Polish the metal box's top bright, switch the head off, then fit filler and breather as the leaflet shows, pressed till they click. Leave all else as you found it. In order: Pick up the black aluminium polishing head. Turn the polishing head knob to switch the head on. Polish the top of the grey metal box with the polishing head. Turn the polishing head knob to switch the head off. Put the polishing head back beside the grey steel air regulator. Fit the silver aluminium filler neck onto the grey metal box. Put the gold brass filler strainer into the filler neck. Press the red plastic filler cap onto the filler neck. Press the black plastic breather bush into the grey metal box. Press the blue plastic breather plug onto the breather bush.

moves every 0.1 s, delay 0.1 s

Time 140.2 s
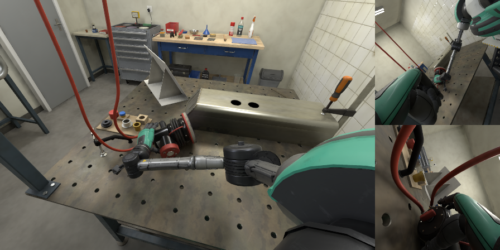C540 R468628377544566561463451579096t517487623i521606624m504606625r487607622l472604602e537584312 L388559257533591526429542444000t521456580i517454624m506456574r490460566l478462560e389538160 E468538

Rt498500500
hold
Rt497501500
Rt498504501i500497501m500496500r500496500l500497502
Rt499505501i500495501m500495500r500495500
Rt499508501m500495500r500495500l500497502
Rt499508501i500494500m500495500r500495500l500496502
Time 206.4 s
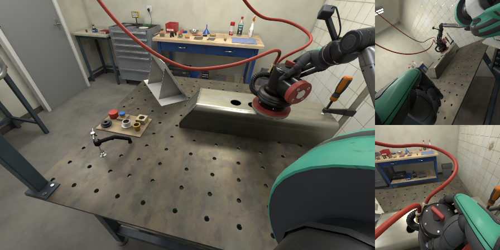C540 R591555389451577541565501576078t507504624i521595625m503598626r487596622l473587610e605570282 L388557256532591527429542444000t521456580i517453624m506456575r490460566l478462560e389538160 E468538

R546494515500514499500e502488508 L498500497
R544495514501513499500e502487508
R539500512501510499500e502489506
R530505508
R521507505500502499500
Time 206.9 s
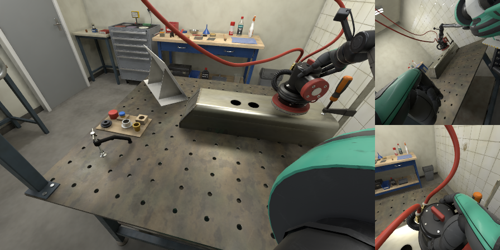C540 R615557399462577551580500559078t507504624i521595625m503598626r487596622l473587610e606565286 L388557256532591526428542444000t521456580i517453624m506456575r490460566l478462560e389538160 E468538

R515505503
R508500501
R502495498
hold
hold
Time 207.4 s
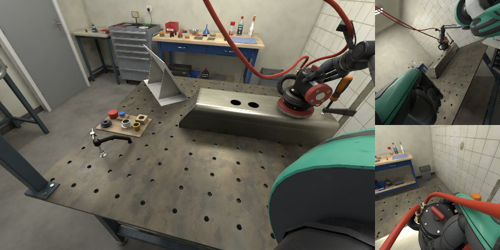C540 R623564402463577552581500558078t507504624i521595625m503598626r487596622l473587610e606564286 L388557256532591526428542444000t521456580i517453624m506456575r490460566l478462560e389538160 E468538

R499491496
hold
R498490496 L497501497
R497489495
R497489495 L497501497
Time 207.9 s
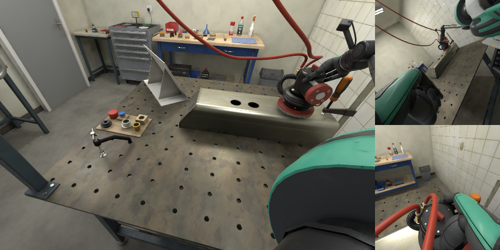C540 R623563402463577552582500558078t507504624i521595625m503598626r487596622l473587610e606564286 L388557256532591526428542444000t521456580i517453624m506456575r490460566l478462560e389538160 E468538

hold
R499492496
hold
hold
R499492496
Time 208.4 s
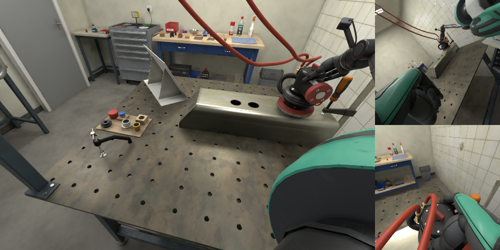C540 R623562401463577552582500558078t508504624i521595625m503598626r487596622l473587610e606564286 L387557256532591526428542444000t521456580i517453624m506456575r490460566l478462560e389538160 E468538

hold
hold
hold
hold
hold
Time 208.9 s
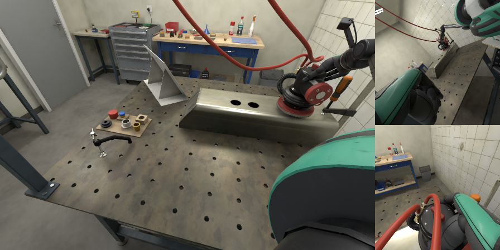C540 R623562401463577552582500558078t508504624i521595625m503598626r487596622l473587610e606564286 L387557256532591526428542444000t521456580i517453624m506456575r490460566l478462560e389538160 E468538

hold
hold
hold
hold
hold
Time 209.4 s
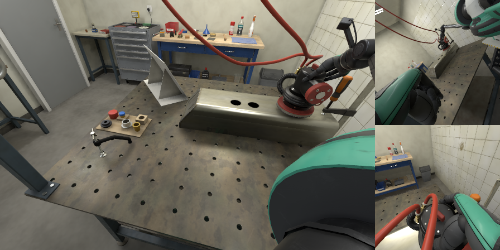C540 R623562401463577552582500558078t508504624i521595625m503598626r487596622l473587610e606564286 L387557256532591526428542444000t521456580i517453624m506456575r490460566l478462560e389538160 E468538

hold
hold
hold
hold
hold
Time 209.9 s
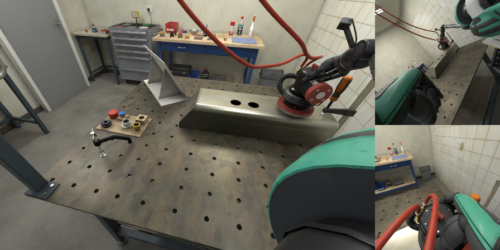C540 R623562401463577552582500558078t508504624i521595625m503598626r487596622l473587610e606564286 L387557256532591526428542444000t521456580i517453624m506456575r490460566l478462560e389538160 E468538

hold
hold
hold
hold
hold
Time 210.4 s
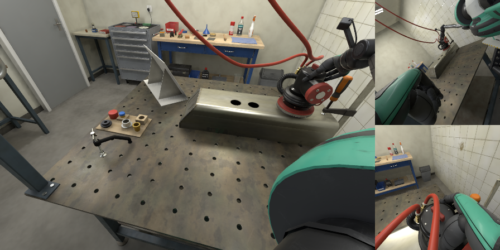C540 R623562401463577552582500558078t508504624i521595625m503598626r487596622l473587610e606564286 L387557256532591526428542444000t521456580i517453624m506456575r490460566l478462560e389538160 E468538

hold
hold
hold
hold
hold
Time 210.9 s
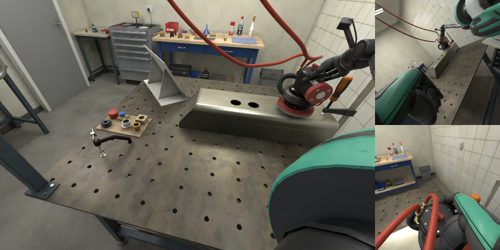C540 R623562401463577552582500558078t508504624i521595625m503598626r487596622l473587610e606564286 L387557256532591526428542444000t521456580i517453624m506456575r490460566l478462560e389538160 E468538

hold
hold
hold
hold
hold
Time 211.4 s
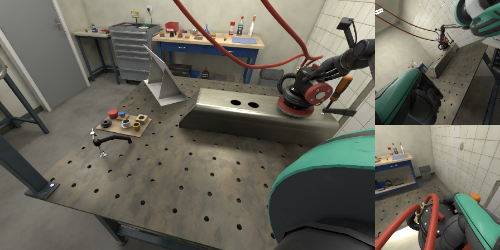C540 R623562401463577552582500558078t508504624i521595625m503598626r487596622l473587610e606564286 L387557256532591526428542444000t521456580i517453624m506456575r490460566l478462560e389538160 E468538

hold
hold
hold
hold
hold
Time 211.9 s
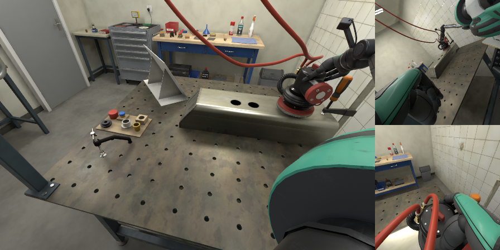C540 R623562401463577552582500558078t508504624i521595625m503598626r487596622l473587610e606564286 L387557256532591526428542444000t521456580i517453624m506456575r490460566l478462560e389538160 E468538

hold
hold
hold
hold
hold
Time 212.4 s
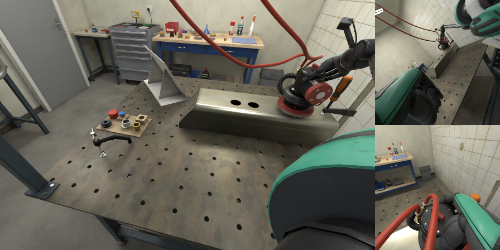C540 R623562401463577552582500558078t508504624i521595625m503598626r487596622l473587610e606564286 L387557256532591526428542444000t521456580i517453624m506456575r490460566l478462560e389538160 E468538

hold
hold
hold
hold
hold
